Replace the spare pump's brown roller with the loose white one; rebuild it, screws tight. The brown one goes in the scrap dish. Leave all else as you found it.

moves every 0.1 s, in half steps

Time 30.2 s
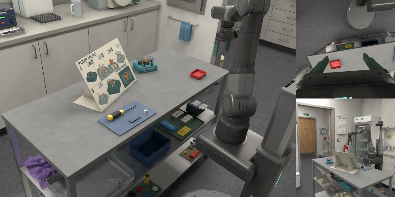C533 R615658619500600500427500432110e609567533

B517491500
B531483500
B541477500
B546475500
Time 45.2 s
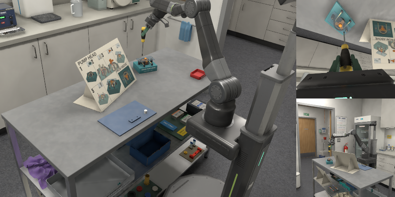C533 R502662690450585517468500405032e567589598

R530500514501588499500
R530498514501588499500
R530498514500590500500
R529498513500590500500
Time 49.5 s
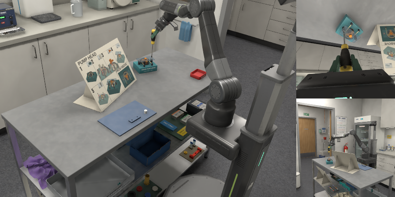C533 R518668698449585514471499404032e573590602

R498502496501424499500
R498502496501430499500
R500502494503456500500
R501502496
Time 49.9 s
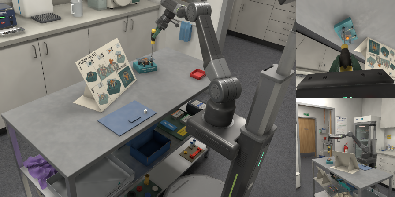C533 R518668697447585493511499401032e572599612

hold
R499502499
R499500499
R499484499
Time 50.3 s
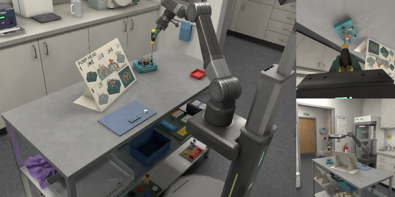C533 R518668697447585493511499401032e572599612

R498466493501498499500
R493460472501494499500
R488468445500488497500
R478482412501480496500
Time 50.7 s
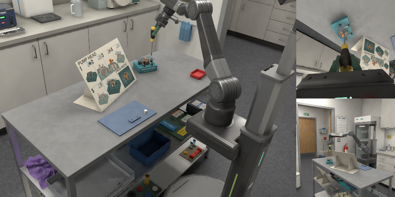C533 R516661690449586490518499402032e572595608

R472492384501474493500
R469496372503472491500
R467498374504472490500
R464502377505474486500
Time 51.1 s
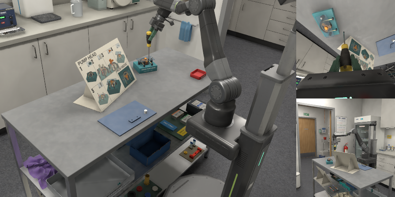C533 R509661663458589483537500407032e571584593

R460502378506478481500
R458502381509482478500
R456506383512482476500
R456508386515484475500
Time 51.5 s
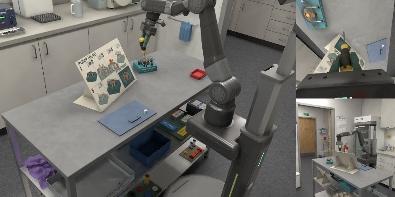C533 R500663638476596486550500413032e567578577

R456510386515486475500
R458512384515486475500
R459516385516486474500
R462520385518486475500
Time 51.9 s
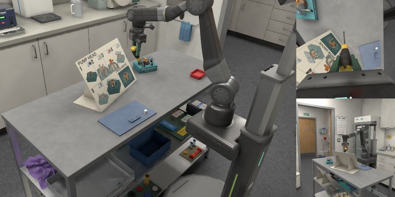C533 R492666617493600495557500418032e562575563

R462526385519486477500
R463532387520488475500
R466538389523490472500
R468546394523492472500
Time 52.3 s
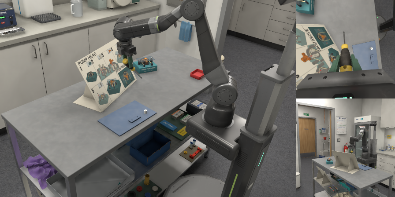C533 R483673593512599511565500424032e553577551

R468554396524492471500
R471562402526492469500
R473566406527494471500
R476570409529494469500
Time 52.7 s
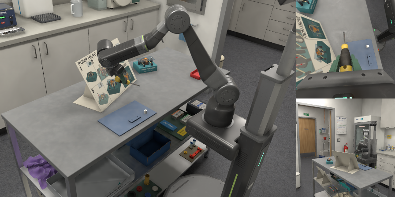C533 R475688569535588534569500428032e536588538

R480572410530494471500
R483576413530494471500
R486576418530494471500
R489576427527496474500
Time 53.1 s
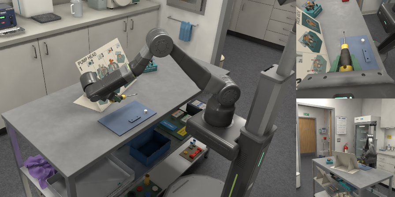C533 R471704550550568554573500431032e518608522

R494572439525496476500
R500558465514496485500
R502542489
R503520500
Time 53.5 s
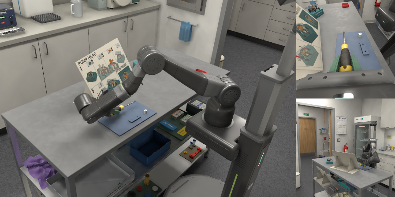C533 R470716544555558560574500433032e510624513

hold
hold
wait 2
R503498503503500500500
R503496503
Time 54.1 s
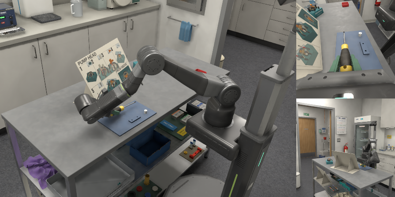C533 R470716544555558560574500433032e510625513

hold
hold
hold
R504514501
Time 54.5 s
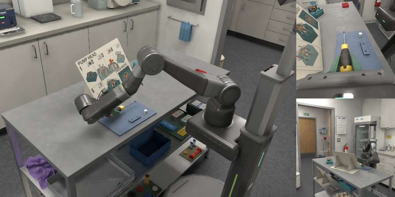C533 R470716544555558560574501433032e510625513

R504528501500502500500
R501530501
R500522500
R503512500
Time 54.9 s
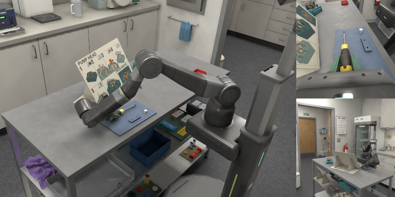C533 R470722544555558560573500432032e508629513

hold
hold
R503498500500500500522
hold
hold
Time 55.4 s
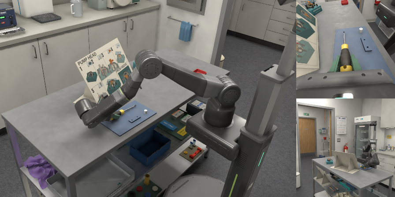C533 R470722544555558560573500432032e508629513

hold
R501498501
hold
R503496500
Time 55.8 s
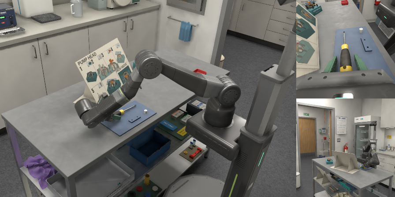C533 R470722544555558560573500432054e508629513

R503486500
R503474500
R501462501
R509456505497504503465
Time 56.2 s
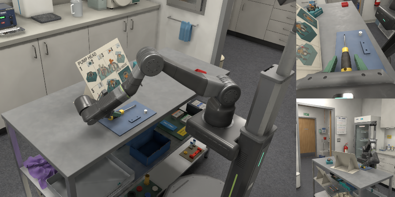C533 R470716544555558560573500432054e509626513

R534454529489524512500
R560454556482546522500
R573454574478560529500
R576458577480568533500
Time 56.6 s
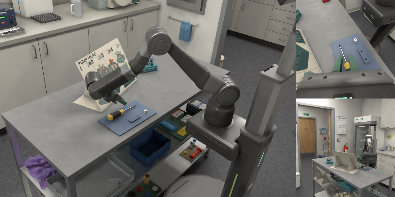C533 R483707556560574531545501411019e517608527

R572462581486572536500
R567466587491576536500
R560472594497582535500
R550478602503588532500
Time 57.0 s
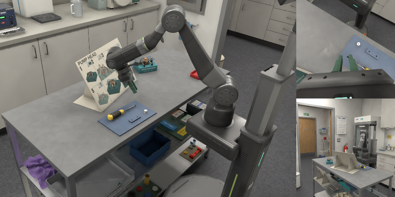C533 R496701576544589495487501401019e533590548

R541486609508596527500
R534492616511600524500
R528496619515604519500
R527498621518606516500
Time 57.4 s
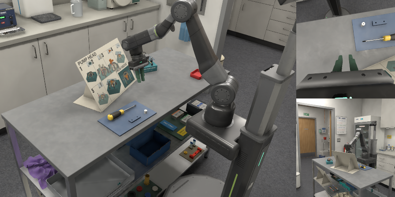C533 R503700601518596479422501437019e546585566

R521498624520606511500
R516498624521608506500
R509498623520608502500
R504498624517608499500
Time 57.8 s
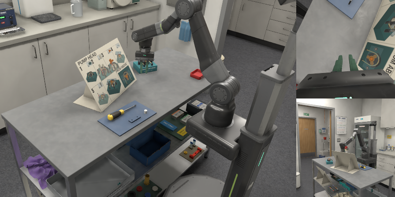C533 R505700625501599485400501503019e553585577

R497498626514608497500
R490498625513610495500
R485496625508610494500
R480496627505610494500
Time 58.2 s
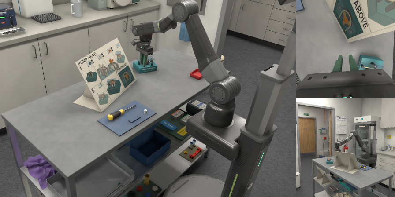C533 R503699656496600496442501582019e551592589

R478498627505610494500
R478498624505610494500
R480502615503604494500
R482508601501590496500
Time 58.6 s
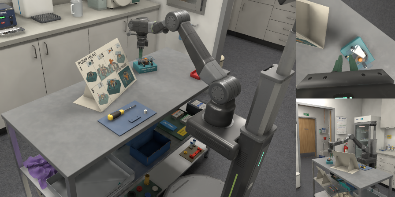C533 R499699679499600499509501600019e545610604

R489520561501554496500
R496526519501520499500
R500516497
R501506496
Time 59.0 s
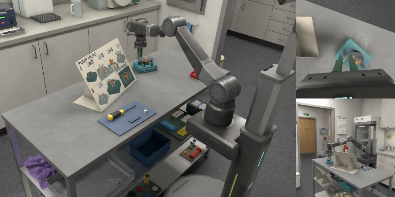C533 R498703687500600499534500594019e543619610

hold
hold
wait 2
R500498497
R498498496
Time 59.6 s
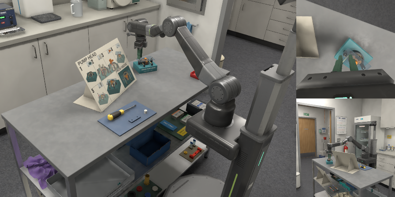C533 R498704687500600500533500594019e542619610

hold
hold
hold
R501504499
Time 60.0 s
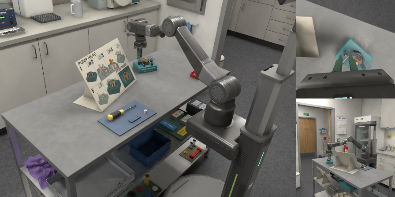C533 R497704687500600500533500594019e542619610

R503508497
R501512496
R500510497500500500480
R501506499
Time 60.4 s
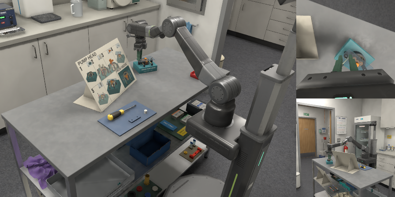C533 R497706686500600500533500594019e542620610

R501502499
hold
hold
hold
R500498497500492500500
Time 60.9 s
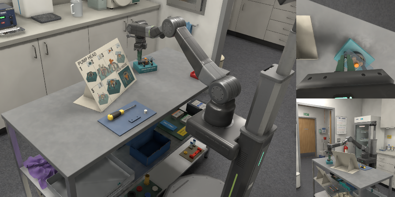C533 R497707687500600500533500594008e542620610

R501498499500452500500
R501498499500408500500
R500498497500388500500
R500498497500384500500
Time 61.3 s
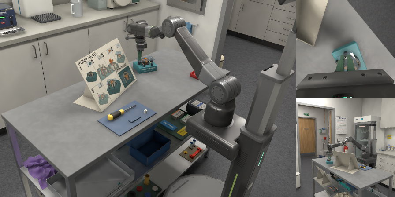C533 R497707687501600500488500599007e542620610

R500498497499382501500
R500498497499382501500
R501498496500382500500
R501498496500382500500
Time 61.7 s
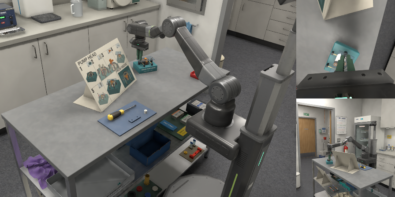C533 R497707687500600500416500555007e542620610

R501498496500382500500
R501498496500384500500
R501498496500384500500
R501498496499382499500
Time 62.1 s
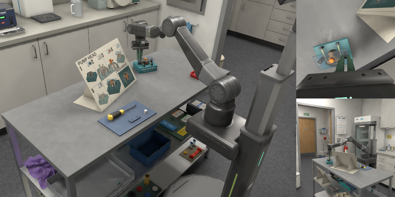C533 R497707687500600501404500471007e542619610

R501498496499382499500
R503498497500384500500
R503498497500384500500
R503498497500382500500
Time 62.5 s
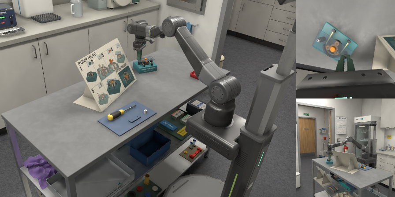C533 R497707687499600500471500404007e542620610

R503498497500382500500
R503498497500382500500
R503498497501382499500
R503498497501384499500
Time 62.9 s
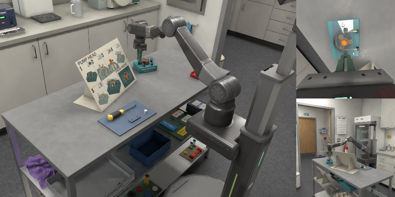C533 R497707687500600500555500416007e542620610

R503498497500384500500
R503498497500382500500
R503498497500382500500
R501498499500392500510
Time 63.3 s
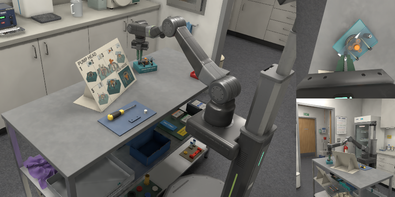C533 R497707687500600500599500488007e542620610

R501498499500432500506
R501498499500474500500
hold
hold
